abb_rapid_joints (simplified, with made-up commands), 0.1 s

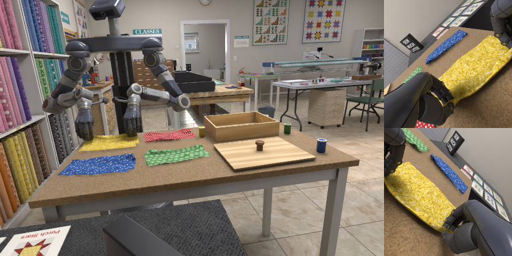R joints 91 37 -131 128 -2 -69 46, 368 -135 30, 10 1 -99, 98 14 10, 0, tips 16 41 122, 21 56 124, 4 57 125, -13 54 122, -28 56 110. L joints 67 26 -121 123 -12 -82 53, 367 56 30, 10 -1 -99, -99 14 -10, 0, tips 16 -43 121, 20 -57 124, 4 -57 124, -13 -54 122, -28 -56 109. Torso joints 564. Base. Camera 1497 207 360, -95 14 -28, 16 99 -5
T_ROB_R: MoveAbsJ [91.2,37.3,-130.7,128.1,-2.5,-69.3,46.2], v10, fine, tool0;
T_ROB_R: g_MoveTo 0.3;
T_ROB_R: Set_thumb [15.7,41.4,122.1];
T_ROB_R: Set_index [21.1,56.0,124.1];
T_ROB_R: Set_middle [4.0,57.3,124.6];
T_ROB_R: Set_ring [-12.5,53.6,121.6];
T_ROB_R: Set_little [-28.0,55.5,109.6];
T_ROB_L: MoveAbsJ [66.6,25.9,-120.8,122.5,-11.8,-81.7,53.3], v10, fine, tool0;
T_ROB_L: g_MoveTo 0.0;
T_ROB_L: Set_thumb [16.0,-43.0,121.5];
T_ROB_L: Set_index [20.4,-57.2,124.2];
T_ROB_L: Set_middle [4.3,-57.5,124.4];
T_ROB_L: Set_ring [-12.6,-54.4,121.9];
T_ROB_L: Set_little [-28.0,-56.3,109.3];
Set_torso [563.6];
Set_base [0.0,0.0,0.0];

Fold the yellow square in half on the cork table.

T_ROB_R: MoveAbsJ [91.0,39.7,-133.8,128.2,-4.3,-68.3,50.1], v150, fine, tool0;
T_ROB_R: g_MoveTo 0.0;
T_ROB_R: Set_thumb [15.7,44.2,121.1];
T_ROB_R: Set_index [20.9,53.4,123.2];
T_ROB_R: Set_middle [4.1,56.0,123.7];
T_ROB_R: Set_ring [-12.5,53.8,121.6];
T_ROB_R: Set_little [-27.9,55.5,109.6];
T_ROB_L: MoveAbsJ [67.9,27.3,-124.5,122.6,-12.8,-81.2,56.1], v150, fine, tool0;
T_ROB_L: Set_thumb [16.2,-43.5,121.1];
T_ROB_L: Set_index [20.3,-55.3,123.6];
T_ROB_L: Set_middle [4.3,-57.7,124.4];
T_ROB_L: Set_ring [-12.6,-54.3,121.9];
T_ROB_L: Set_little [-28.0,-56.2,109.3];
Set_base [0.0,0.2,0.0];
